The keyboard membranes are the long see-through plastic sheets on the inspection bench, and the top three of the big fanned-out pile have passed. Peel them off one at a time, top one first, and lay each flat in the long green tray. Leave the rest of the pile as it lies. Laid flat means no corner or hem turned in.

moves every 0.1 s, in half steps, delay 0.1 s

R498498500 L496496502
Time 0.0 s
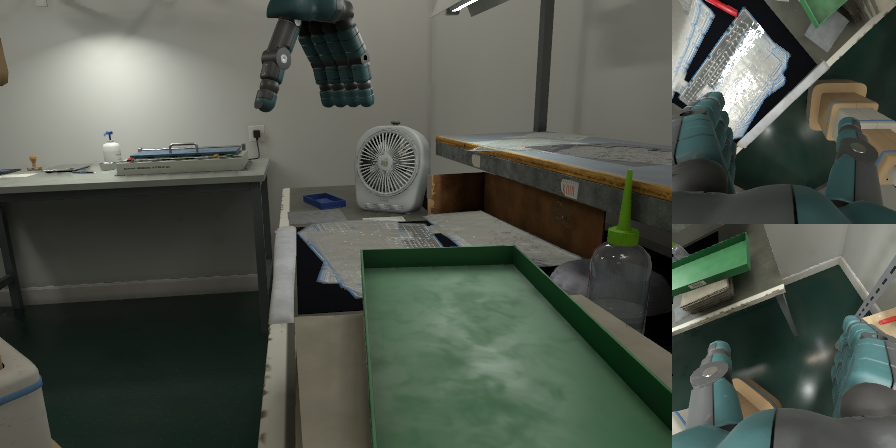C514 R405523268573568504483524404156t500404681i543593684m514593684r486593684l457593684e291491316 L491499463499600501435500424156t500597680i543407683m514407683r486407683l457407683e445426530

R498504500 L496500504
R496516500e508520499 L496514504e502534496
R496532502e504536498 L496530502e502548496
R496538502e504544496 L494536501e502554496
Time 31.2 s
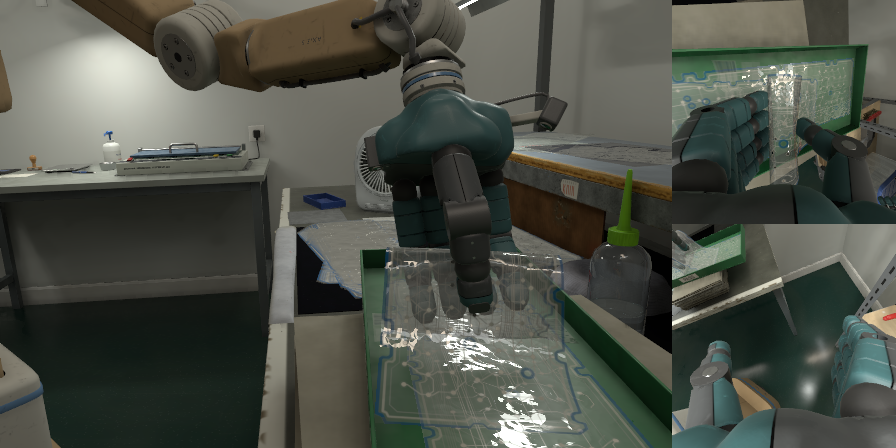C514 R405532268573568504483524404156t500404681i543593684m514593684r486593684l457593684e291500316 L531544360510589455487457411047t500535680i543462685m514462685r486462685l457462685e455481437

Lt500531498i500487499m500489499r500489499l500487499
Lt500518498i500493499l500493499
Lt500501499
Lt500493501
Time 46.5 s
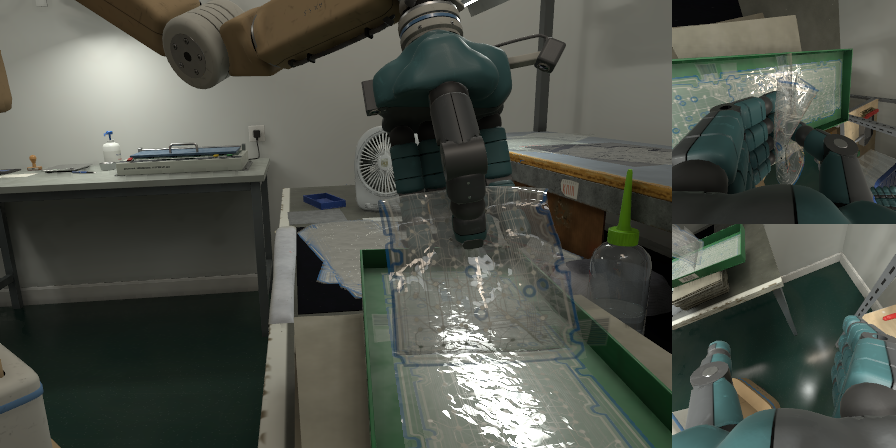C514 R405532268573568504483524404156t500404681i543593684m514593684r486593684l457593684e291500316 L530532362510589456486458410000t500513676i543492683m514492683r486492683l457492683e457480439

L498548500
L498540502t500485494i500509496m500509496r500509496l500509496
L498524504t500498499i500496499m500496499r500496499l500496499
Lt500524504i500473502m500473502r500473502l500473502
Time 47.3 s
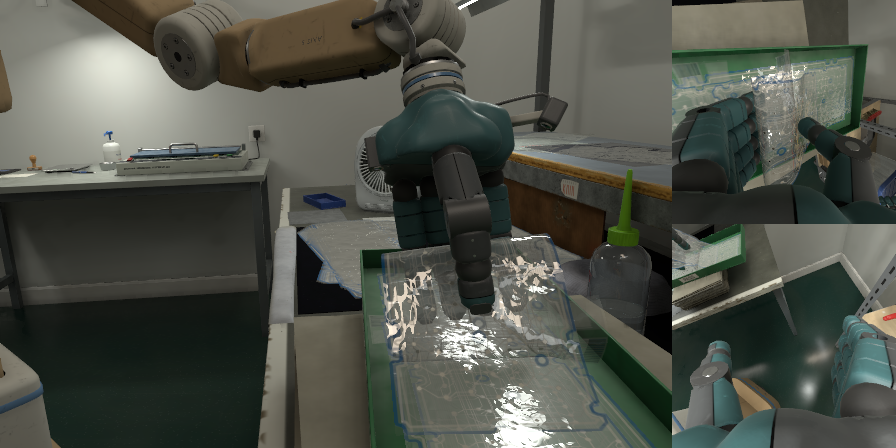C514 R405532268573568504483524404156t500404681i543593684m514593684r486593684l457593684e291500316 L531544359510589455486457411057t500541681i543458685m514458685r486458685l457458685e455481436

Lt500513499m500496499
Lt500499500i500499500r500499500
Lt500493501i500501500m500502500r500501500l500502500
Lt500487500i500504500m500504500r500504500l500504500
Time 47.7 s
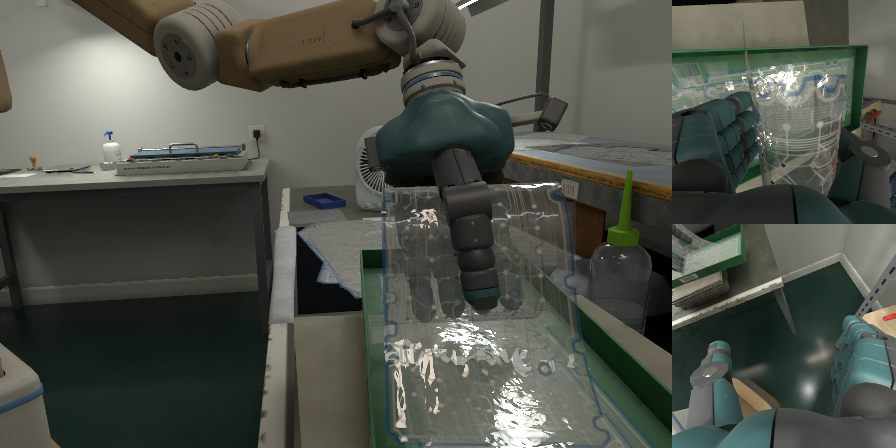C514 R405532268573568504483524404156t500404681i543593684m514593684r486593684l457593684e291500316 L531544359510589455487457411092t500564680i543446683m514446683r486446683l457446683e455481436

Lt500483500i500507500m500507500r500507500l500507500
Li500507500m500507500r500507500l500507500
Li500506500m500506500r500506500l500506500
Li500506500m500506500r500506500l500506500
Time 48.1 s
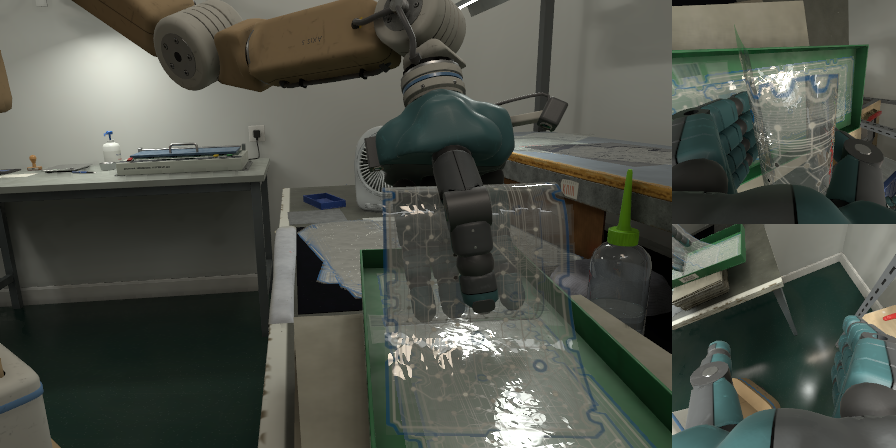C514 R405532268573568504483524404156t500404681i543593684m514593684r486593684l457593684e291500316 L531544359510589455487457411073t500550680i543451684m514451684r486451684l457451684e455481436

Li500506500m500506500r500506500l500506500
L497496506
Li500504500m500504500r500504500l500504500
hold
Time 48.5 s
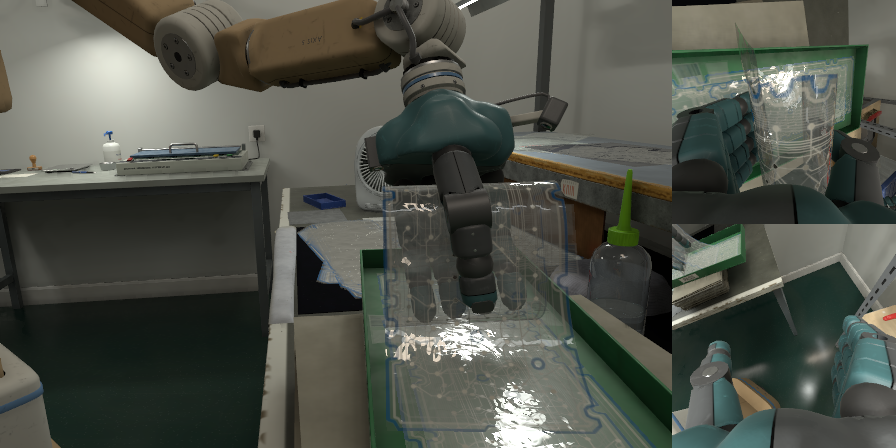C514 R405532268573568504483524404156t500404681i543593684m514593684r486593684l457593684e291500316 L531544360510589455486457411062t500546680i543458684m514458684r486458684l457458684e455481437

hold
Li500502500m500502500r500502500l500502500
hold
Lt500502500i500499500m500499500r500499500l500499500
Lt500512501i500487501m500487501r500487501l500487501
Lt500522500i500475500m500475500r500475500l500475500
Lt500524500i500474500m500474500r500474500l500474500
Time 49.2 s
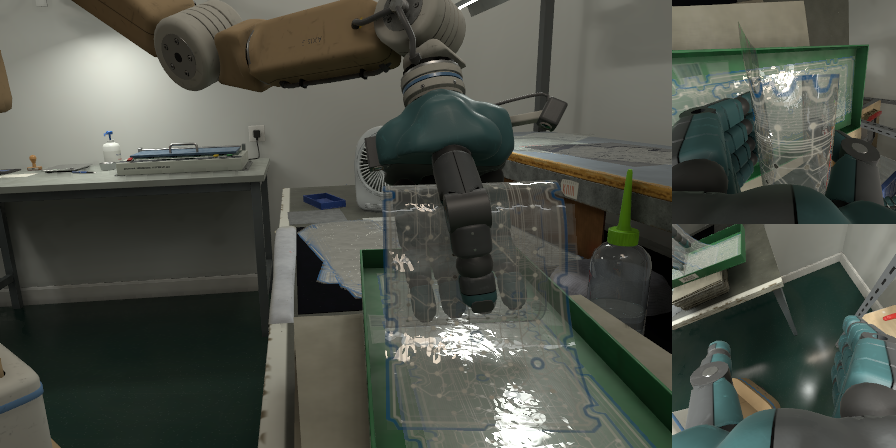C514 R405532268573568504483524404156t500404681i543593684m514593684r486593684l457593684e291500316 L531544360510589455487457411064t500548680i543457684m514457684r486457684l457457684e455481437

hold
Li500492499m500492499r500492499l500492499
hold
hold
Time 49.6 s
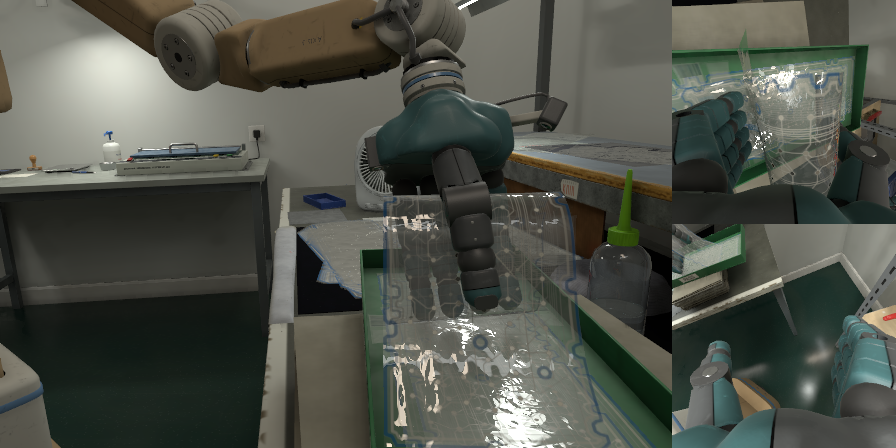C514 R405532268573568504483524404156t500404681i543593684m514593684r486593684l457593684e291500316 L531544360510589455487457411110t500569681i543433684m514433684r486433684l457433684e455481437

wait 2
Lt500506500i500494500m500494500r500494500l500494500
Lt500512500i500489500m500489500r500489500l500489500
Lt500515500i500488500m500488500r500488500l500488500
Lt500515501i500483500m500483500r500483500l500483500
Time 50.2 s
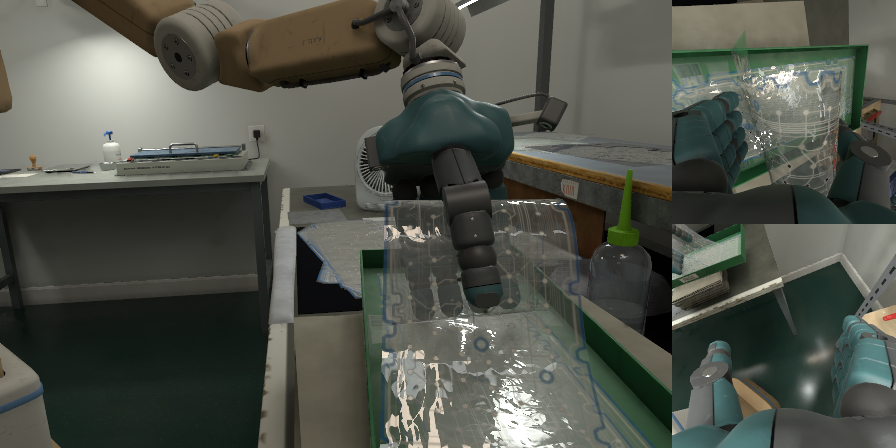C514 R405532268573568504483524404156t500404681i543593684m514593684r486593684l457593684e291500316 L531544360510589455487457411127t500578681i543424684m514424684r486424684l457424684e455481437

Lt500512501i500484500m500484500r500484500l500482499
Ll500485499
Lt500506500l500490499
Lt500505499
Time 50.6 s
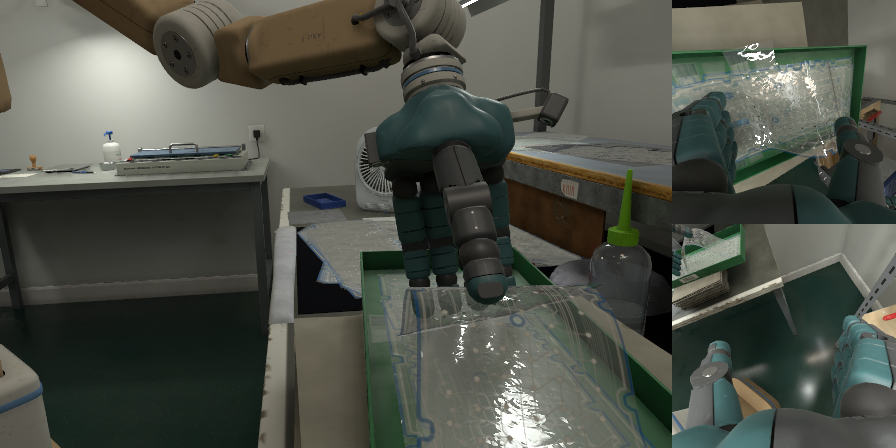C514 R404532268573568504483524404156t500404681i543593684m514593684r486593684l457593684e291500316 L531543359510589456487457411156t500592681i543408684m514408684r486408684l457408684e456480436

Lt500504499
Ll500495498
hold
hold
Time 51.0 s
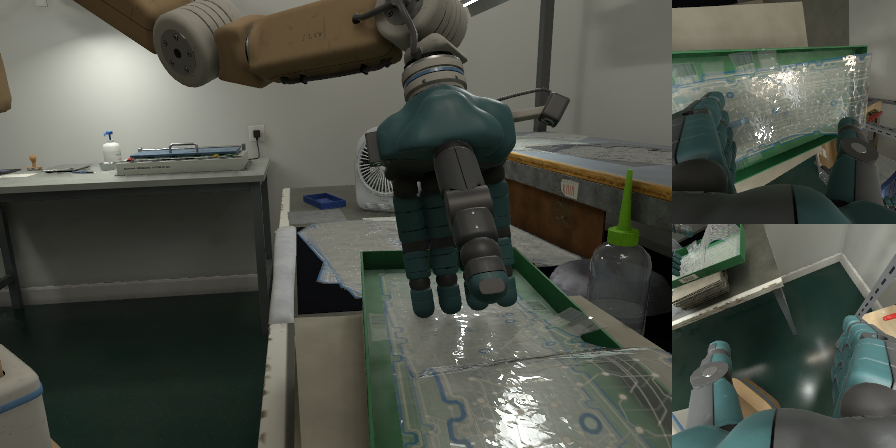C514 R405532268573568504483524404156t500404681i543593684m514593684r486593684l457593684e291500316 L531543359510589456487458410156t500596680i543407684m514407684r486407684l457407684e456480436

hold
hold
hold
hold
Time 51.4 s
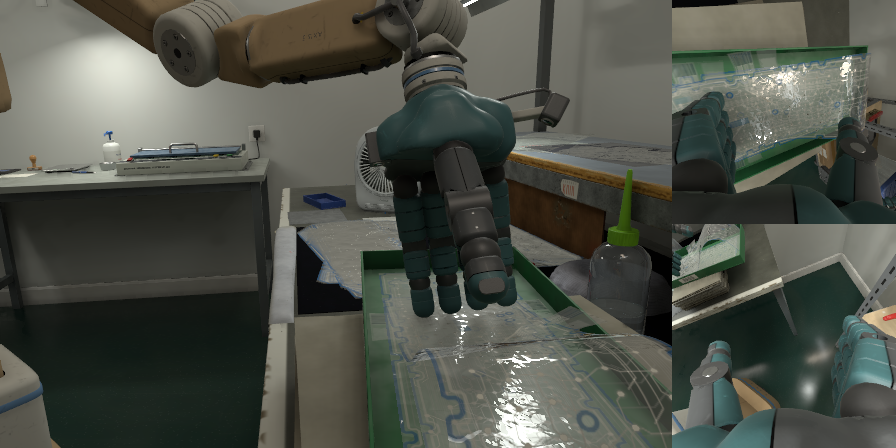C514 R405532268573568504483524404156t500404681i543593684m514593684r486593684l457593684e291500316 L531543360510589456487458410156t500597680i543406684m514406684r486406684l457406684e456480436

hold
hold
L498500516
L499498528
L498500540l500496498
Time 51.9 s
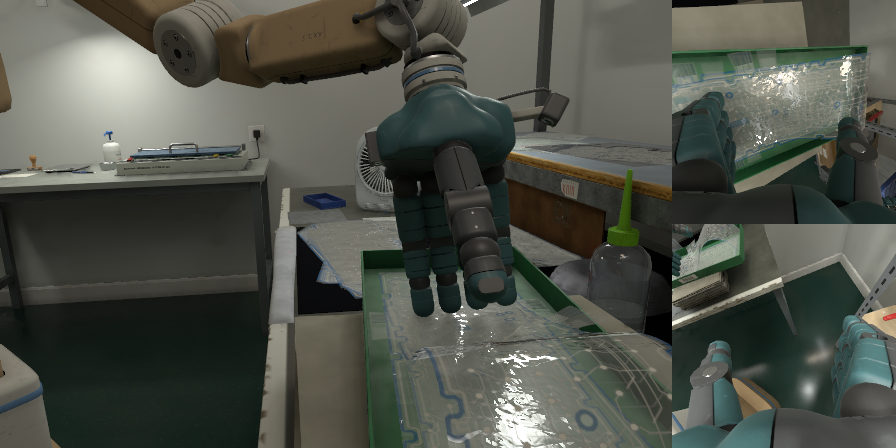C514 R405532268573568504483524404156t500404681i543593684m514593684r486593684l457593684e291500316 L531543360510590457487458410156t500597680i543406684m514406684r486406684l457406684e456480436

L497500542
L499500542l500497498
L499500544
L499500544
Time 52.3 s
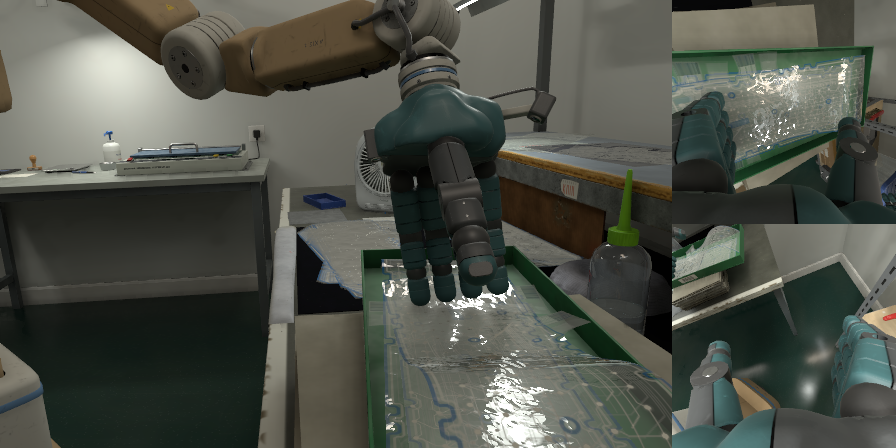C514 R405532268573568504483524404156t500404681i543593684m514593684r486593684l457593684e291500316 L531542367510589456487457411156t500597680i543406684m514406684r486406684l457406684e455484444

L499500542
L500502540
L498500536
L497502524
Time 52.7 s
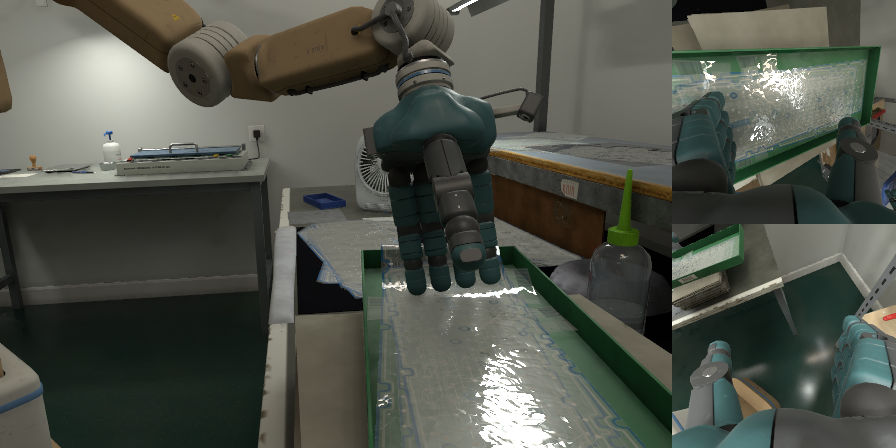C514 R405532268573568504483524404156t500404681i543593684m514593684r486593684l457593684e291500316 L531542376510589456487457411156t500597680i543407684m514407684r486407684l457407684e455487451

hold
hold
hold
L497476506
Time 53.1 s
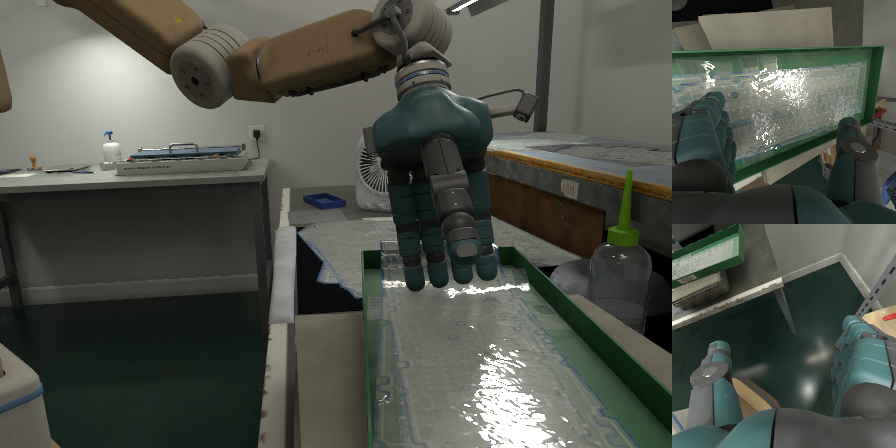C514 R405532268573568504483524404156t500404681i543593684m514593684r486593684l457593684e291500316 L531542378510589456487457411156t500597680i543407684m514407684r486407684l457407684e455487453

L497452506
L497438506
L494434503498500498500
L485428504500496496500l500498499
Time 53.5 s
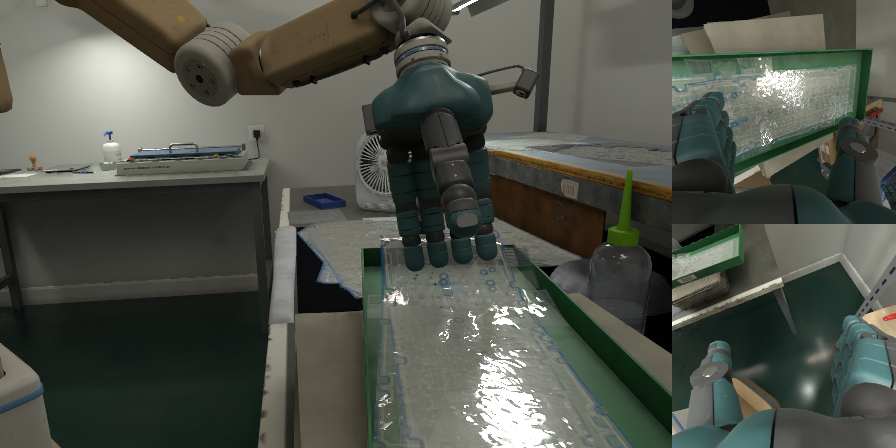C514 R405532268573568504483524404156t500404681i543593684m514593684r486593684l457593684e291500316 L531535379510589456487457411156t500597680i543406683m514406683r486406683l457406683e456486455

L475428507503494494500l500499500
L461428510505490491500l500501500
L450430513505488489500
L453444511505488489500
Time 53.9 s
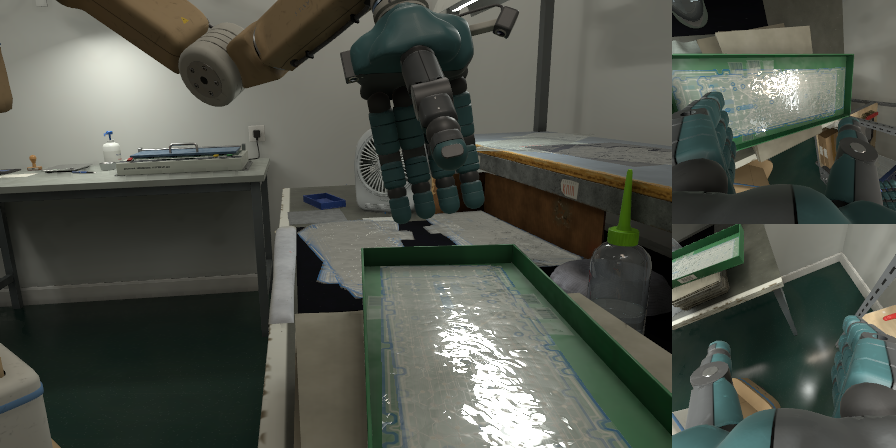C514 R405532268573568504483524404156t500404681i543593684m514593684r486593684l457593684e291500316 L526520380517589458489460409156t500597680i543406683m514406683r486406683l457406683e456487459

L463460508503490490500
L477480504
hold
hold
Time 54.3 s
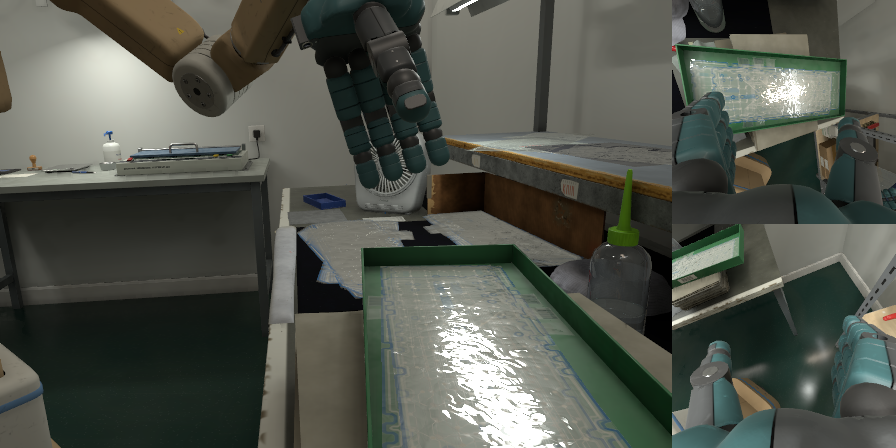C514 R405532268573568504483524404156t500404681i543593684m514593684r486593684l457593684e291500316 L518511381527589462493463408156t500597680i543407684m514407684r486407684l457407684e453490461

hold
L500496504
hold
hold
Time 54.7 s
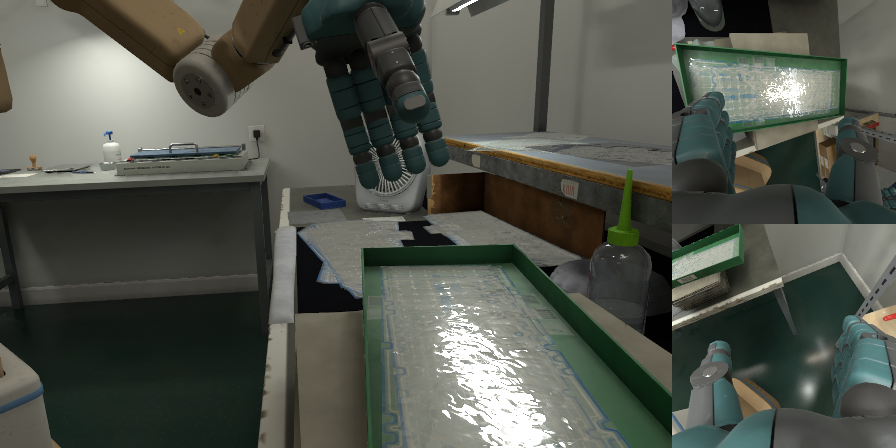C514 R405532268573568504483524404156t500404681i543593684m514593684r486593684l457593684e291500316 L519511381526589462492463408156t500597680i543407684m514407684r486407684l457407684e453490461

hold
hold
hold
hold
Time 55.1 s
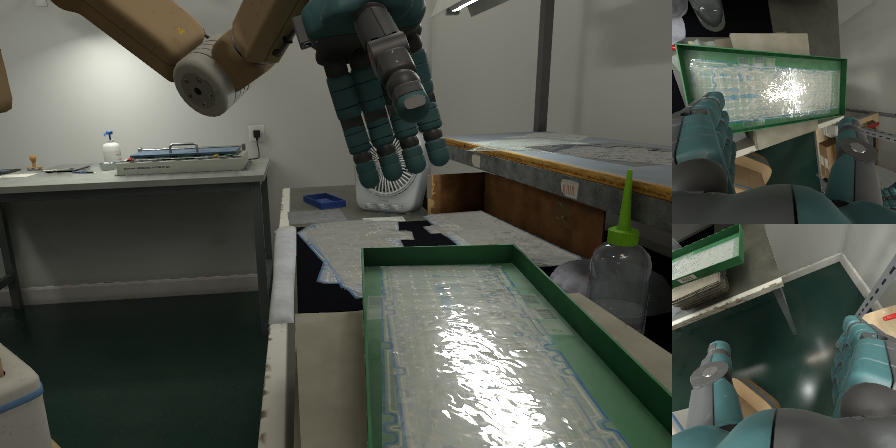C514 R405532268573568504483524404156t500404681i543593684m514593684r486593684l457593684e291500316 L519511381526589462492463408156t500597680i543407684m514407684r486407684l457407684e453490461

hold
hold
hold
hold
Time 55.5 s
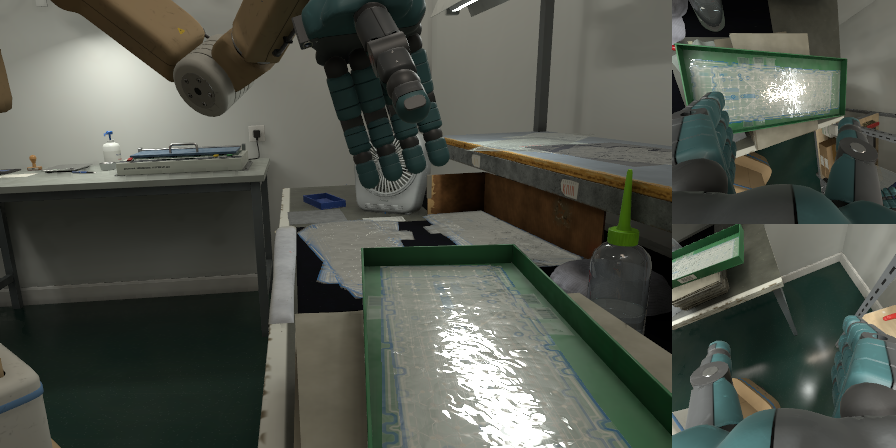C514 R405532268573568504483524404156t500404681i543593684m514593684r486593684l457593684e291500316 L519511381526589462492463408156t500597680i543407684m514407684r486407684l457407684e453490461

done
